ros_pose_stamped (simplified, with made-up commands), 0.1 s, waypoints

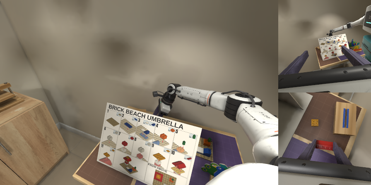R 543 -472 48, 26 27 -93, 73 -69 0, 63. L 378 271 378, 27 -95 -16, -96 -28 4, 128. Base. Head -37 32. Camera 142 -54 620, 68 -51 -53, -60 -80 0
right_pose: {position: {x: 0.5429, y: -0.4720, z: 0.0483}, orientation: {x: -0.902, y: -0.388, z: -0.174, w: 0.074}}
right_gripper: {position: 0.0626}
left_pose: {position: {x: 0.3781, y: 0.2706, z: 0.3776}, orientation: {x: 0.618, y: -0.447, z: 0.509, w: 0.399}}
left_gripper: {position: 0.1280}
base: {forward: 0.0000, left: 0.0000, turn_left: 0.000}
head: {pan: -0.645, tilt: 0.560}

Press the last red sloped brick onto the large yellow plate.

right_pose: {position: {x: 0.5086, y: -0.4855, z: 0.1045}, orientation: {x: -0.903, y: -0.386, z: -0.174, w: 0.075}}
right_gripper: {position: 0.0527}
left_pose: {position: {x: 0.3779, y: 0.2706, z: 0.3776}, orientation: {x: 0.619, y: -0.446, z: 0.510, w: 0.397}}
head: {pan: -0.634, tilt: 0.560}
